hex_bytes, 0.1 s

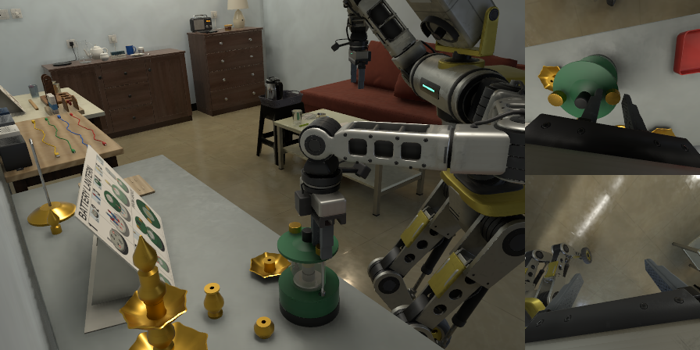R 340 338 1582, 0 100 0, -2 0 100, 110. L 84 436 647, 0 100 0, 21 0 -98, 35. Base. Camera 614, -2 41 91, 100 6 0

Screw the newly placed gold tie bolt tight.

800800800800800800000800800800802800543AE3800800800
